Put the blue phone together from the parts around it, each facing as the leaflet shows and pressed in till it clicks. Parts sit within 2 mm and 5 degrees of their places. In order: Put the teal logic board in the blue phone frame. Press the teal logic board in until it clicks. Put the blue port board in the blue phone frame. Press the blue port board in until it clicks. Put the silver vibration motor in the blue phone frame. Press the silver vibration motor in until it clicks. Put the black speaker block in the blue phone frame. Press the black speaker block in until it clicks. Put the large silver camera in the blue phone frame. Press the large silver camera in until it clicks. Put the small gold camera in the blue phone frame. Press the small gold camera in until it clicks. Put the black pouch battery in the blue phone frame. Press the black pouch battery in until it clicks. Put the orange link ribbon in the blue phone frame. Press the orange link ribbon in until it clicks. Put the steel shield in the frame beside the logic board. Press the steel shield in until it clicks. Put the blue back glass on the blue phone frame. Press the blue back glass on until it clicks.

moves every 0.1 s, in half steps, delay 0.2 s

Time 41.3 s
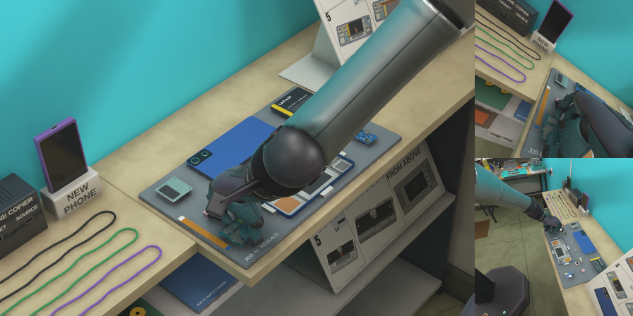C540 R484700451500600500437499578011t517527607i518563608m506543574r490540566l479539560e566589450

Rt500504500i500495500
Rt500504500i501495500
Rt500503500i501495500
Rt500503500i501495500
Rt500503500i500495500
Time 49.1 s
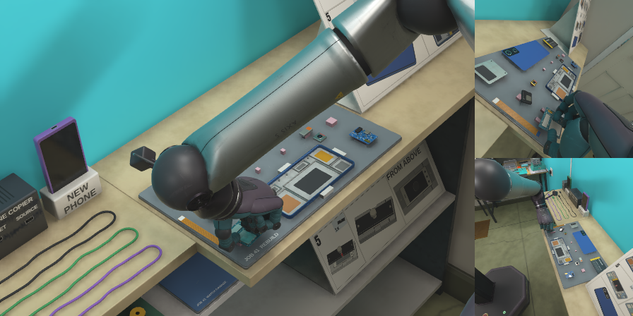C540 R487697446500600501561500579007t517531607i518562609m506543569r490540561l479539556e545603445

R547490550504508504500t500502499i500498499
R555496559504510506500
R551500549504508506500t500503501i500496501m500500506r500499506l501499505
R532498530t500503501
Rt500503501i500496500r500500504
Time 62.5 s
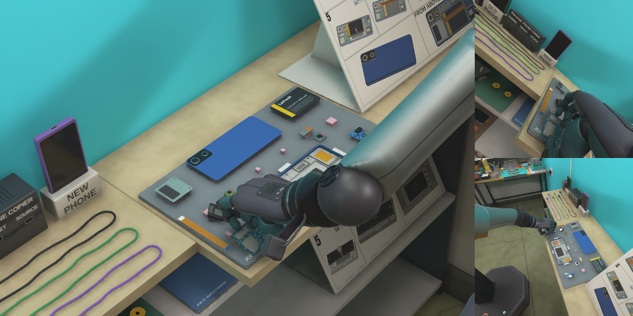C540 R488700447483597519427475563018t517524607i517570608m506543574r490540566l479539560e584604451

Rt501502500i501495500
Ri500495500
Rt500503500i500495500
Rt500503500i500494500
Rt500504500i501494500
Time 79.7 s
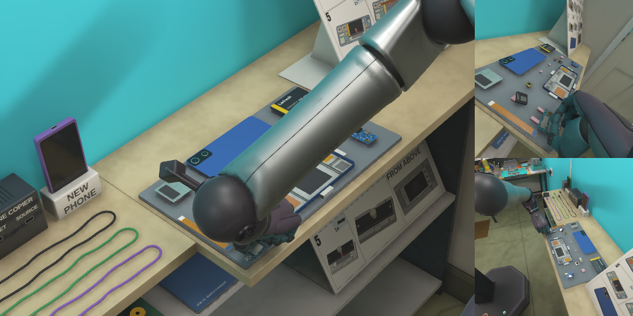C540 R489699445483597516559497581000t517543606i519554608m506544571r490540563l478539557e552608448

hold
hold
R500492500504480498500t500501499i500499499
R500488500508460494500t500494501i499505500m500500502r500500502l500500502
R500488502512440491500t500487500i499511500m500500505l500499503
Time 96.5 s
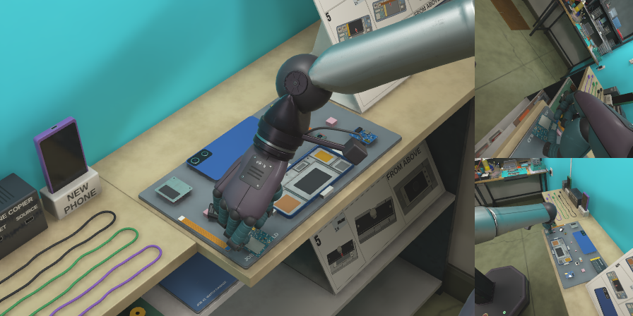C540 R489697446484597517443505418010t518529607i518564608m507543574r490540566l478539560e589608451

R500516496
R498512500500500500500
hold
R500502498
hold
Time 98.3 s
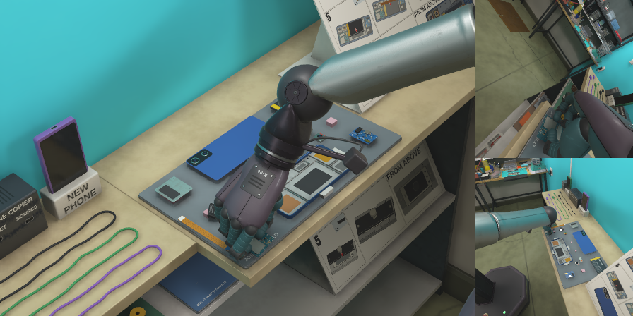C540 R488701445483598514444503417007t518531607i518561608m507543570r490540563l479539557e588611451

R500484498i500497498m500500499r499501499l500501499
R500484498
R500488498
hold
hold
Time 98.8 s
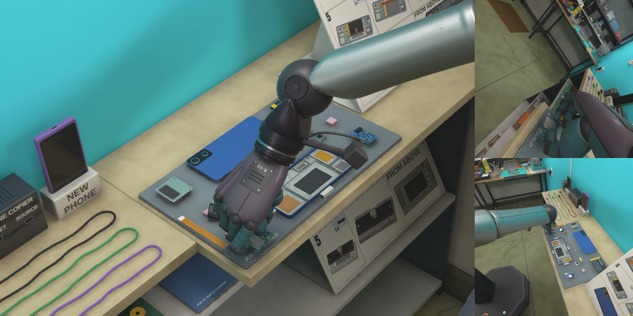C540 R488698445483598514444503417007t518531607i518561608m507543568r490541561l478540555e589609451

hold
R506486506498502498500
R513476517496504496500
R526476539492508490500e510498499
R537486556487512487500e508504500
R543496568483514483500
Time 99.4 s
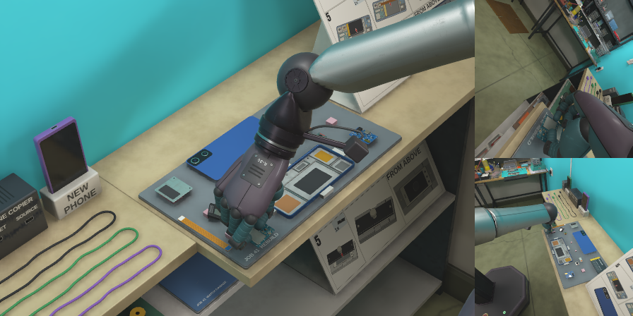C540 R490695447485598513442502418007t518531607i518561608m507543568r490541561l478540555e590608451

R544498570483514483500
R541508560485512483500
R532518546487510487500
R521526529492508490500
R511526515
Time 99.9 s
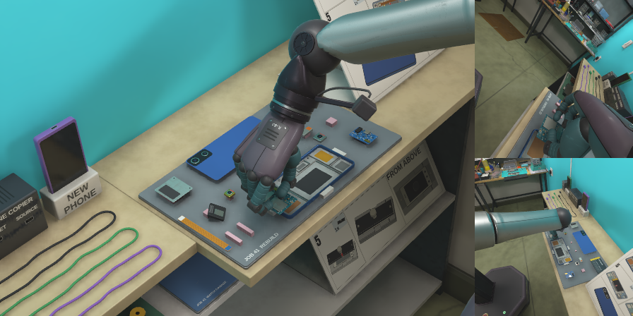C540 R500696462499600501434500425007t518531607i518561608m507543568r490541561l478540555e589610451

R504518504
R502508498
hold
hold
hold
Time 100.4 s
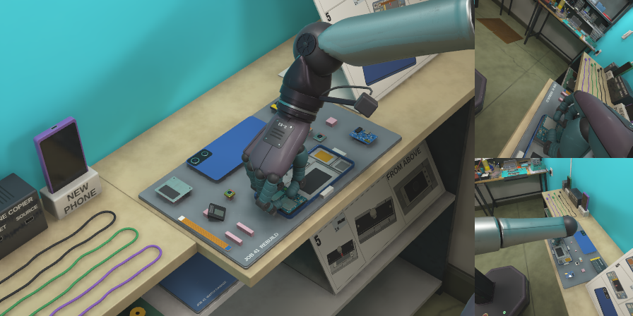C540 R501700464501600500433501426007t518531607i518561608m507543568r490541561l478540555e588612451

R500502498502500500500
R500504498
hold
hold
hold
Rt500502498i501498499
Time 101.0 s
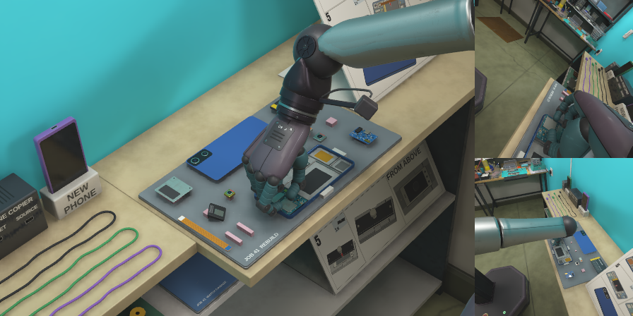C540 R501700464502600500433501426007t518531607i518561608m507543568r490541561l478540555e588612451

Rt500501500i500499500
Rt500499500i500501500
Rt500497501i499503500
Rt500498500
Rm500500503r500500502l500500502
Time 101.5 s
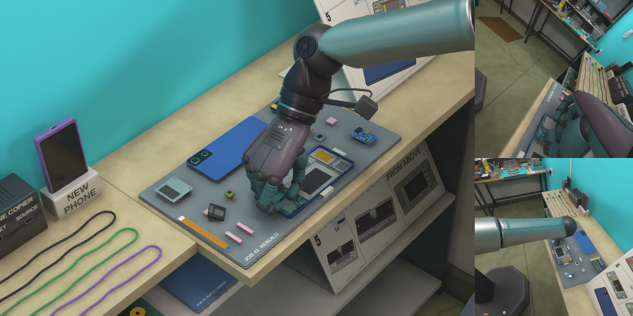C540 R501700464502600500433501426009t518530607i518563608m507543568r490541561l478540555e588612451

Rt500501499m500500504
R502496498m500500504r500500502
R502492498m500500503r500500502l500500502
R502488498r500500502
R502484498r500500502
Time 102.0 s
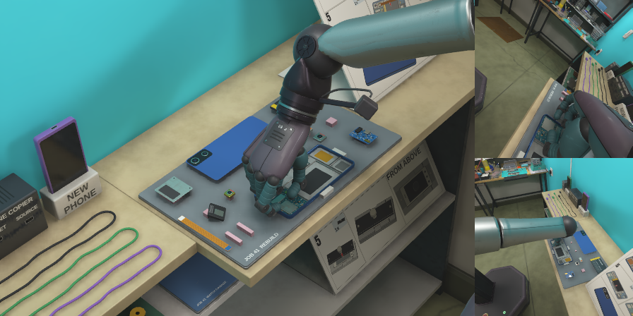C540 R501700464502600500433501426010t518530607i517565608m507543573r490541564l478540558e588612451

R502476502502500500500l501499501
R506470508504500498500r500500501
R513474521510500492500
R522482533515500487500e494472502
R526492539517498485500
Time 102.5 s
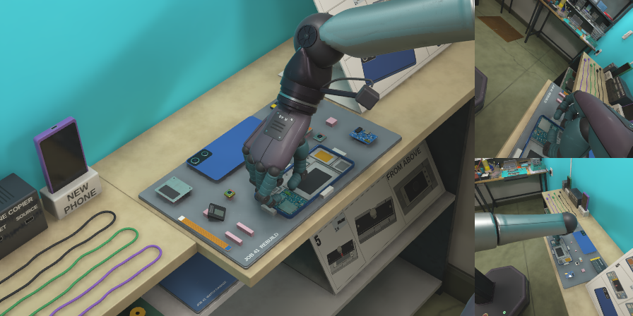C540 R503695466504600504433506426009t518530606i517565608m507543574r490541566l479539559e589607451

R524496537515500487500
R515498525512500491500
R506498510506500496500
hold
R502498498
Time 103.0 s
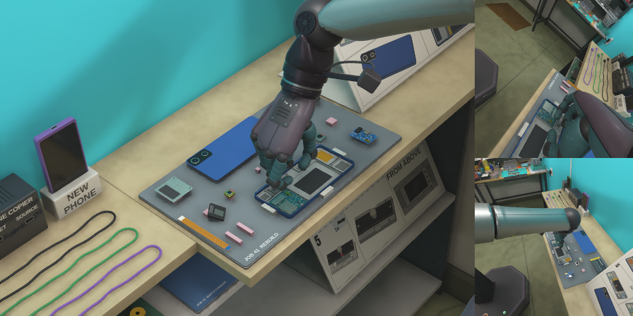C540 R506694473511599513434517427009t518530606i517565608m507543574r490541566l479539559e587603451

hold
R502500498t499494500i499505499
R508504492t498485503i498517504
R511510487t496483508i498516507
R511510489t497487507i499512507
R506508494
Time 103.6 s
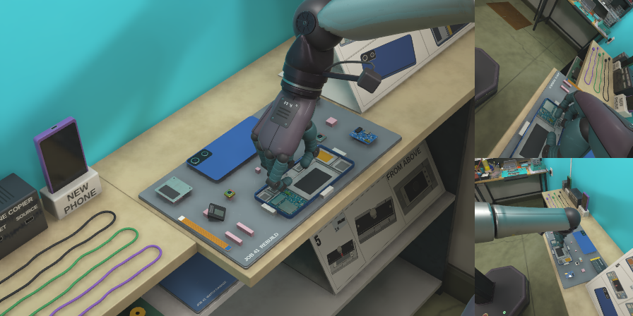C540 R507695472512598513434517427025t516520609i516576611m507543574r490541566l479539559e588603451

R502506496t501497502
R500506498498500500500t500499501i500501500
R500508498t501499501
R500510498
R502512498
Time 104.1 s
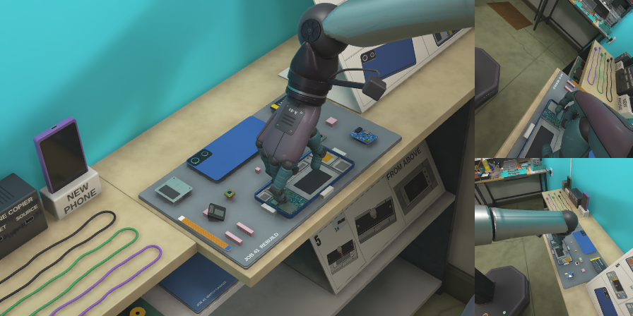C540 R508697472511599512434517427039t515510615i515584616m507543574r490541566l479539559e588604451

R502514498
R502518500
R502520500i500501502
Ri499502503
Ri499503504
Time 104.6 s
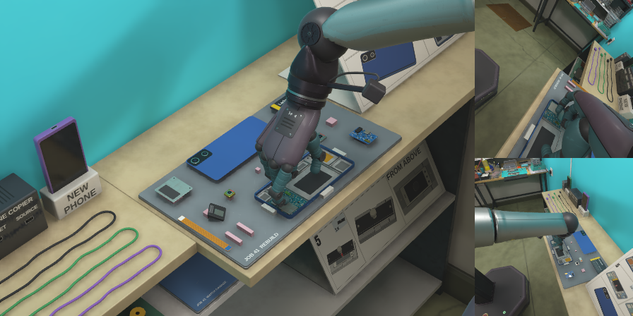C540 R508698471510599511434515427039t515509616i516582614m507543574r490541566l479539559e588606451

R506506502i499504504
R506498502i499506504
R504486502
R502478500i499505502
R500480498
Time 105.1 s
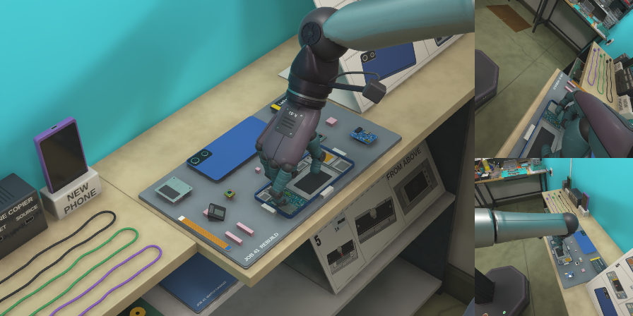C540 R508697471510599511434515427040t515509616i515583617m507543574r490541566l479539559e588605451

Ri500499499
R502494498502500500500i501497498
hold
hold
R513498513500520504500t500503496i500495492
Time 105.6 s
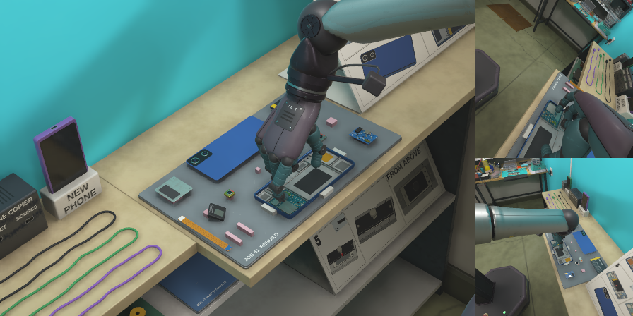C540 R508695472511599512434517427040t515509616i515584617m507543574r490541566l479539559e589602451

R525498527502540508500t501512491i501488491e550502491
R540498540503558510500t501512492i501489494e567498487
R544498544503566512500t501509495i501490498e573496482
R546498548501568512500t501507498i501494499
R547498550501570512500t501504499i500499499
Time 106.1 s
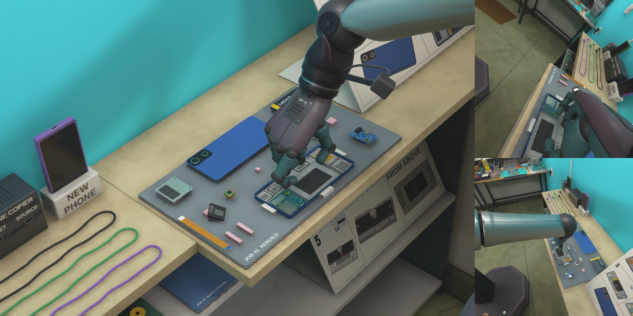C540 R513695477510599511417514446022t516521607i516572608m507543574r490541566l479539559e599602449

R547498550501570512500t500498499i500498499m500500499r500500499l500500499
R544498548501570512500t501500500i500498500m499500500r500500501l501500500
R544498548501570510500t500502500
R544498548498570508500m500500501r500500501l500500501
R546500548498570508500t499500500i500499500
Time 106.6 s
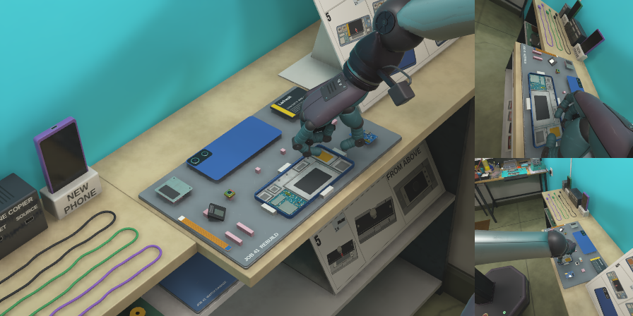C540 R523694489505600506400505502015t517525606i517567607m506543574r490540566l479539559e610597445

R546500548498570508500t500501500i500497500m500501498r500500498l500500498
R546498548498570508500i500499500m500501500r500500499l500500499
R544500546498570506500t500502499i500498499m500500498r500500498l501500498
R538508540498560504500t500501500i500501500m500500502r500500501l500500501
R530514533498548504500
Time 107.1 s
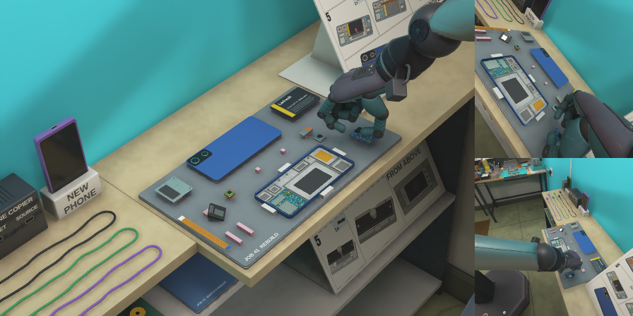C540 R533695499501600502413500550013t517527606i517565608m506544573r490540565l478539559e607584444

R519512519498528502500l500500501
hold
R502500500
hold
hold
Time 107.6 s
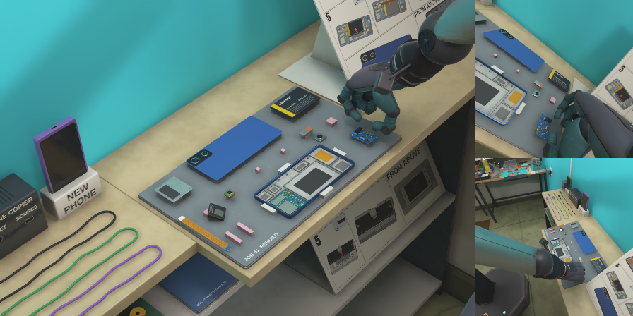C540 R537697505499600500430499571012t517528606i518566608m506544575r490540566l478539559e600579445

hold
R496504498502496500500
R492508498502492500500
R492514498
R496512498
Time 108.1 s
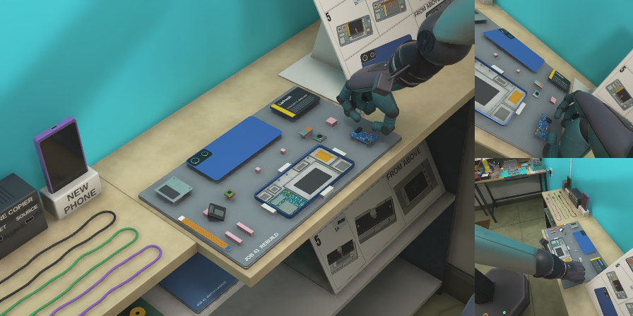C540 R536698505499600501428499569012t517528606i518566608m506544575r490540566l478539559e600581445

R498510498
R500506498
hold
hold
hold
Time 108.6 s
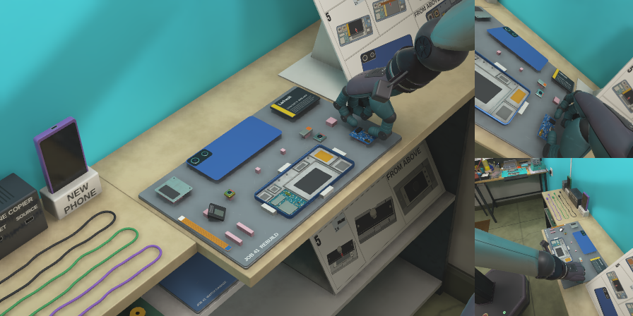C540 R536700505499600501427499569012t517528606i518566608m506544575r490540566l478539559e600583446

Rt500505500i500495500
hold
Ri501495500
Rt500499500i500499500
Rt501500499i501498499m500500498r500500498l501500499
R500496498m500500497r500500497l501500497
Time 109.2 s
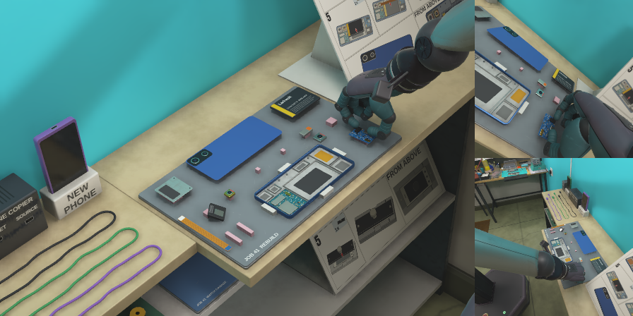C540 R536700505499600501427499569008t517530607i518563608m506544575r490540566l478539559e600583446

R500494498t500502499i500497499m500500497r500500497
R500488498t500502499m500500497r500500497
R500484498m500500497r500501498l500501498
R500486498
Rr500501499
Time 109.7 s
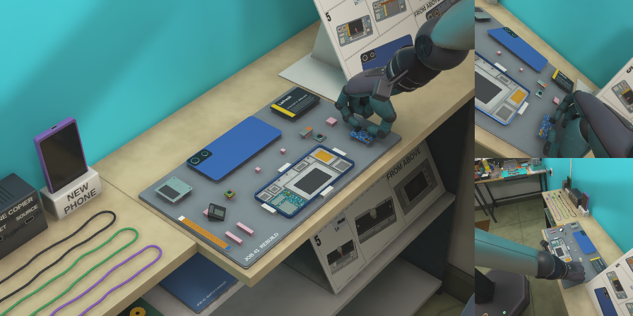C540 R536698505499600501427499569008t517530606i518563608m506544569r490541561l479540556e600582446

hold
hold
R485496489
R471494479498500502500
R448494469496502502500
R438496461494502504500
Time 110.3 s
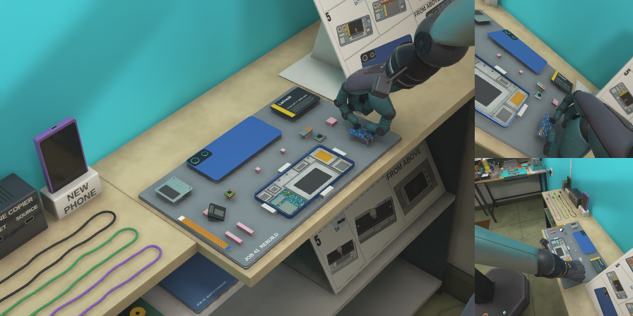C540 R533698503499600500427499569008t517530606i518563608m506544569r490541561l479540555e598580446

R436498461494502502500
R442502463494502502500
R459508472496502502500
R473514481
R488512491
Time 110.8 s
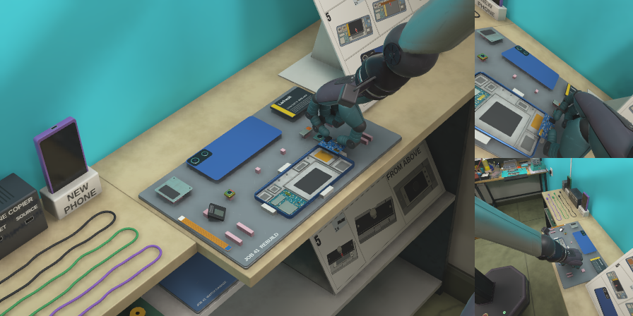C540 R521698496497600496428500570008t517530606i518563608m506544569r490541561l479540555e586576447

hold
R500500498
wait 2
R502500500
R502500500500502502500
R502500500
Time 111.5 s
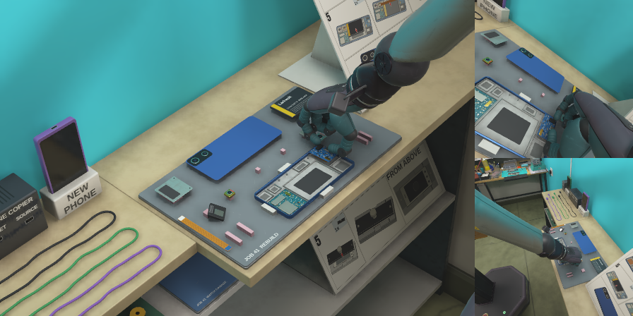C540 R519700495496600496429500570008t517530606i518563608m506544569r490541561l479540555e584577447

R502502500
R500502498
hold
hold
Rt500501499i501498499
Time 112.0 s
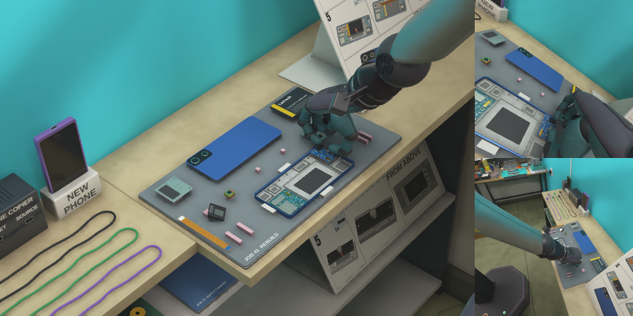C540 R520700495495600496429500571008t517530606i518563608m506544569r490541561l479540555e584578447

Rt499500500i500499500
Rt500498500i500502500
Rt500497501i499503500
Rt500498500
Rm500500501r500500501l500500501
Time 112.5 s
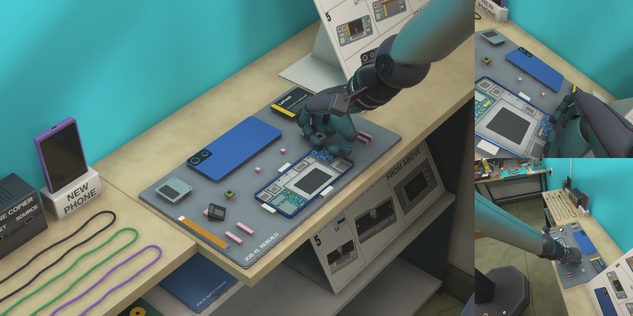C540 R519701495495600496429500571010t517529606i518564608m506544569r490541561l479540555e584578447

R500496498m500500502r500500502
R500494498
R500490498m500500502l500500501
R502486498m500500502r500500502l500499502
R502480496500500498500m500500503l501499503
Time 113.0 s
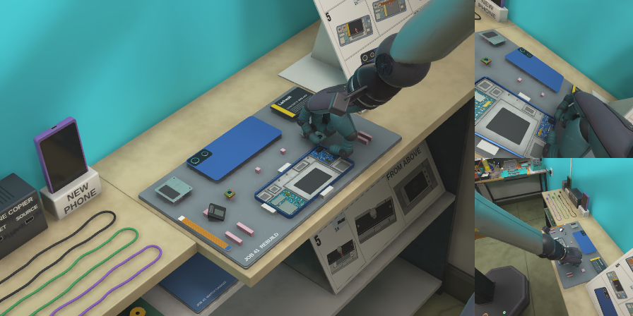C540 R519700495495600496429500571012t517528606i517566608m506544571r490541563l478540556e584577447

R504474492498500496500r500500502
R509474480495500490500r500499501
R518482467491500484500i500500499r500499501
R522490459489498479500
R524496457489498479500r500500501
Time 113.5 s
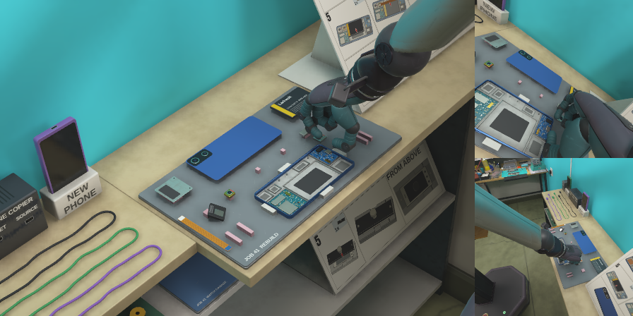C540 R521695492501600493429505571012t517528606i517566608m506543574r490540565l479539559e581571445

R518496467493500482500
hold
R504498492
hold
hold
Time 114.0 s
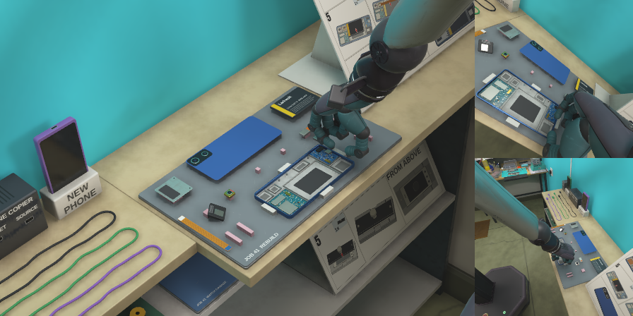C540 R525695486512599488430516570012t517528606i517566607m506544574r490540566l479539559e573564442

hold
R502504498t499490501i499512500
R500510498498498498500t497485508i497518509
R500512498t497486508i498515509
R500512498t498491505
R500512498t498495502
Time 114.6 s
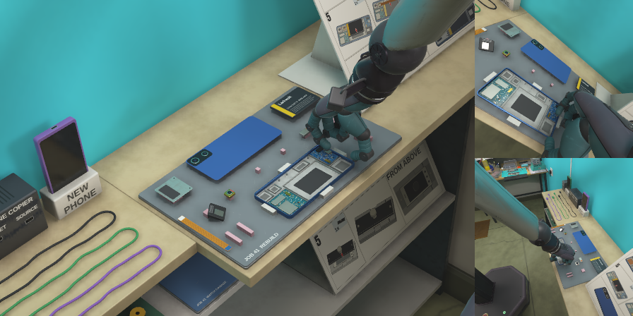C540 R525696486512598487430518569034t515514613i515583615m506544574r490540566l479539559e573566442

R502514498t499498501
R502516498t501499501
R502520496
R504522496i500503502
R504524494
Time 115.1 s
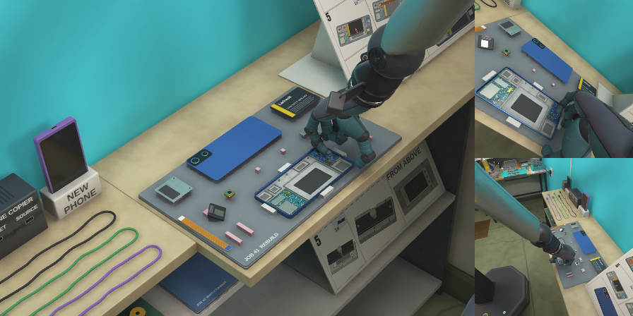C540 R525698487512599489430516569038t514509616i515581615m506544574r490540566l479539559e572567443

R506522492i500506503
Ri500508503
R507512490i499509504
R507502490i499510504
R508490492i500511504
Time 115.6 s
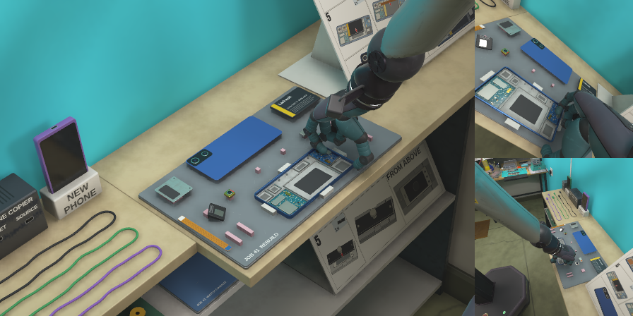C540 R524698487511599490430515570038t515509616i515580614m506544574r490540566l479539559e572568443

R506482494i500510503
R502484498i500509502
Ri500503500
Ri500495499
Ri500493498
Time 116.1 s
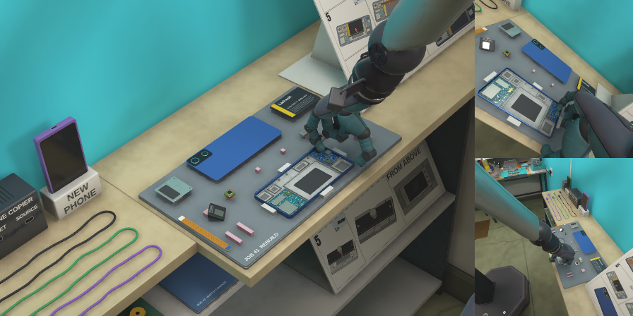C540 R525696486512598488430518569043t515509616i515591618m506544574r490540566l479539559e573565442

hold
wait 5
R496498504502500502500t500503497i500496494
R493498512504500504500t502512491i502488491
R487498523504498506500i502488493
R485498529506498506500t501509494i501490497
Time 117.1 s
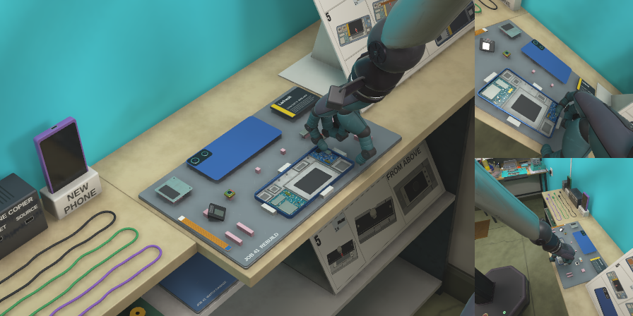C540 R525695487512599488430517569036t515512614i515581613m506544574r490540566l479539559e573565442

R482498535506496508500t500506498i501488499
R480498537508496508500t501509500i501495500
R478498541508496510500t501507500i501495500
R478498541508496510500t501506500i500499500
R478498541508496510500t499496499i500497499m500500499r500500499l500500499
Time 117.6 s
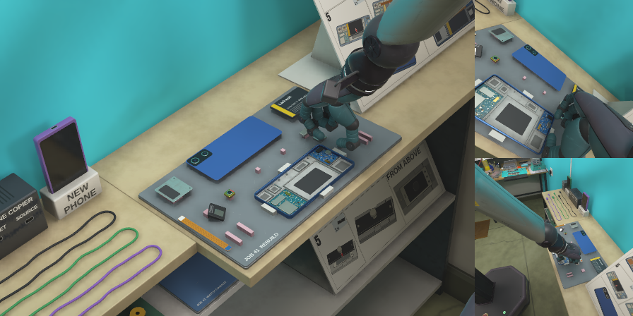C540 R520695494507599493428510568012t517527607i518565608m506544574r490540566l479539559e577571445

R478500537508496508500t500499500i500497500m500500501r499500500l500500501
R482500535506496508500t500501500i500498500m500500501l500500501
R483502529506498506500
R489508523506498506500
R491512514t500501499i500497499m500500498r501500498l500500498
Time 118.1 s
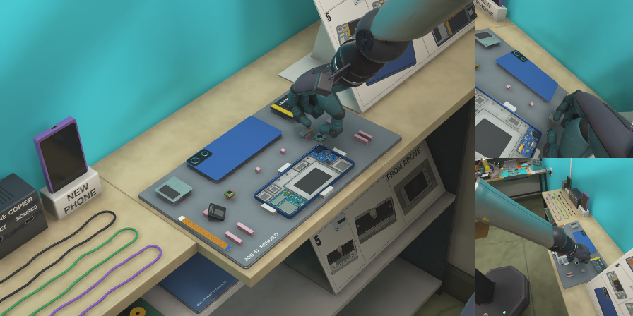C540 R515695503501600498425502566008t517530607i518562608m506543574r490540566l479539560e581579448

R496510506t500502500i500499500m500501500r501500500l501500500
R498504502t500502499i500498499m500500499r500500499l500500499
Rt500501500i500501500m500500501r500500501l500500501
hold
hold
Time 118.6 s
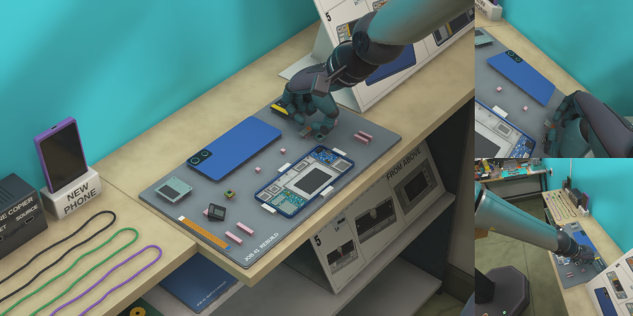C540 R513697506499600501425499566004t517533606i518560607m506544573r490540565l479539559e581582449

R498502498500502500500
R494506500500504500500
R494510500
R496512498
R500510498
R500506498
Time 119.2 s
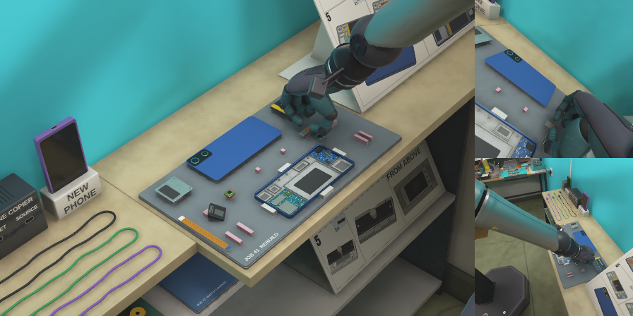C540 R512699507499600500426499567005t517533606i518561607m506543574r490540566l479539560e579583449

hold
hold
hold
Rt500505500i500496500
hold
R502500498i500496500
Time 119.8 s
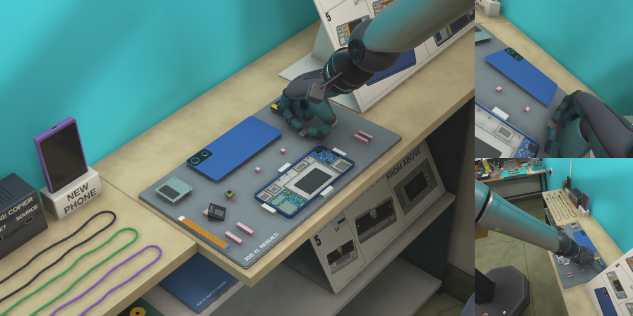C540 R512700507499600501426499567005t517533606i518561607m506543574r490540566l479539560e579584449

Rt500500501
Rt500499499i500498499m500500499r500500499l500500499
Rm500500497r500500497l500500497
Rt501501499i501497499m500500497
Rm500500497r500500497l501500497
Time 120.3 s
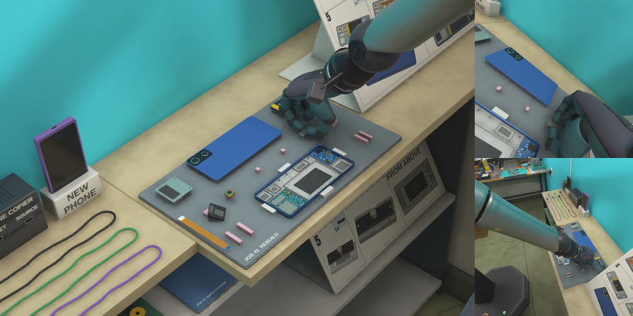C540 R513700507499600501426499567000t517535606i518557607m506544572r490540564l478539558e579584449

R500498498i500498500m500500497l501501498
R500496498r500501498
R500492498
R500488498t500503499
R500484500
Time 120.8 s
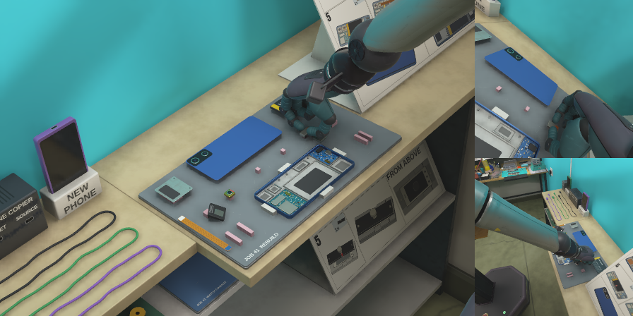C540 R512700507499600500426499567000t518535606i518557608m507544569r490541561l479540555e579583449

hold
hold
R502496498
hold
hold
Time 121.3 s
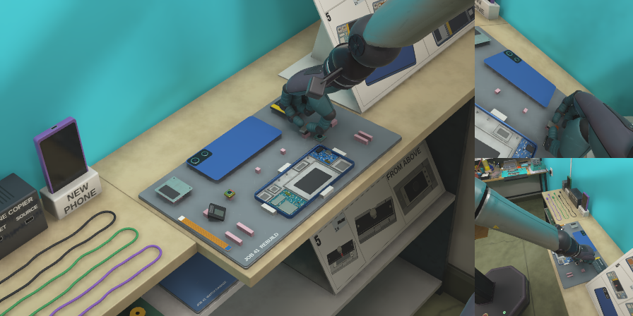C540 R512698507499600501426499567000t517535606i518557608m507544569r490541561l479540555e579582449

R497498480500502500500
R492498460498504500500
R487498437498504502500
R486496425496506502500
R488498423496506502500
